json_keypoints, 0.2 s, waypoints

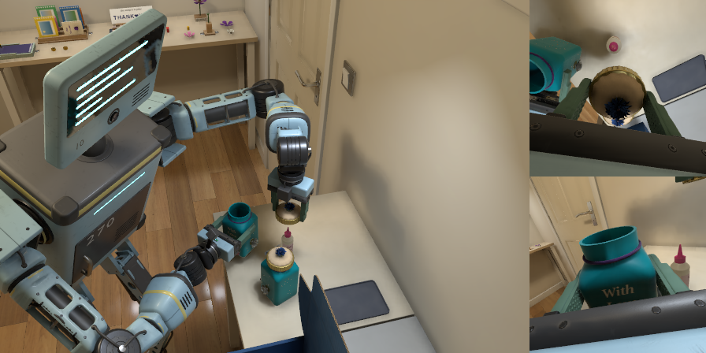R 322 249 137, 9 100 1, 100 -9 0, 80. L 464 281 230, 0 1 -100, 100 4 0, 72. Base. Camera 865 -534 1139, -38 65 -65, 86 51 1
{"right": {"points": [310.9, 129.4, 136.6, 271.9, 253.4, 137.1, 371.3, 244.4, 137.3]}, "left": {"points": [464.1, 280.2, 350.2, 510.4, 283.0, 230.3, 418.4, 279.4, 230.1]}, "base": [0.0, 0.0, 0.000]}

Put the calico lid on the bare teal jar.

{"right": {"points": [319.4, 133.7, 115.9, 284.9, 257.1, 116.2, 374.3, 249.5, 116.3]}, "left": {"points": [416.8, 271.1, 351.2, 460.7, 271.6, 231.0, 371.7, 271.2, 231.4]}, "base": [0.0, 0.1, 0.001]}
